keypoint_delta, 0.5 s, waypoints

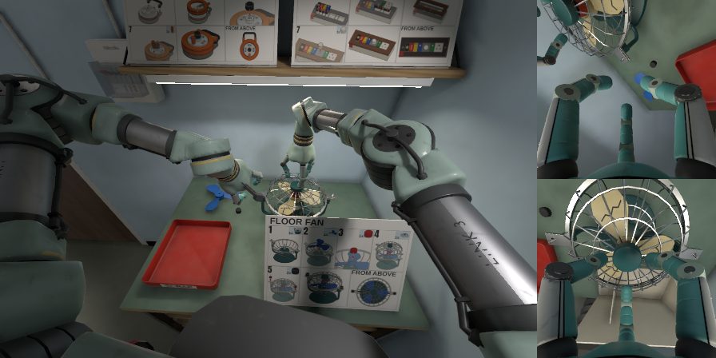R 109 433 506, 0 100 0, 90 0 -44, 56, tips 0 -36 147, 31 18 147, -31 18 147. L -72 388 414, 16 83 53, -19 56 -81, 44, tips 0 30 147, 26 -15 146, -26 -15 147. Base. Head 13 41. Camera 1542, 0 66 75, 100 0 0

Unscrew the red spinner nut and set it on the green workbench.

R502531500496500502504500498t500500500i500500500m500500500 L500500500500497504499502497i500500500m500500500 B500500500 E499500
